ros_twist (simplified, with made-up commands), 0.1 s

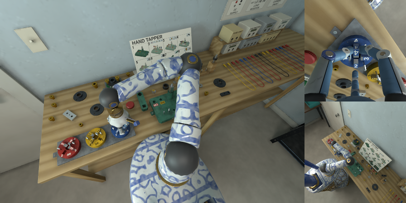R 315 160 55, 0 -1 -100, -28 96 -1, 52, tips 0 -11 146, 13 9 146, -65 37 146. Base. Head -22 55. Camera 7 124 675, 53 -21 -82, -37 -93 0

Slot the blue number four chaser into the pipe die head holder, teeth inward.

twist: {linear: {x: 0.000, y: 0.001, z: -0.010}, angular: {x: 0.00, y: 0.00, z: 0.00}}
gripper: {position: 0.037}
thumb: {thumb_x: 0.000, thumb_y: 0.000, thumb_z: 0.000}
index: {index_x: 0.000, index_y: 0.000, index_z: 0.000}
middle: {middle_x: 0.000, middle_y: 0.000, middle_z: 0.000}
cmd_vel: {linear: {x: 0.000, y: 0.000}, angular: {z: 0.00}}
head: {pan: 0.00, tilt: 0.00}
